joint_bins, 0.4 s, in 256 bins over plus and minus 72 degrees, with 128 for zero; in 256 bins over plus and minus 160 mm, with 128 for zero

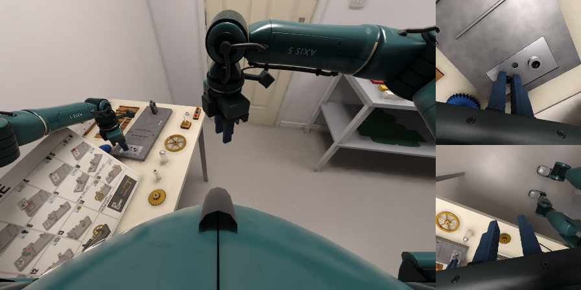R joints 97 19 -88 103 -82 93 -34, 395 -13 293, -1 1 -100, -88 -47 1, 28. L joints 76 40 -107 47 -79 63 -51, 561 403 36, 0 0 -100, -84 -54 0, 9. Torso joints 489. Base. Head 0 50. Camera 106 0 592, 64 0 -77, 0 -100 0

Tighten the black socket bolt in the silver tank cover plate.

128 128 128 128 128 128 128 64 126 128 133 128 124 130 44 43 128 128 128 128 128 128
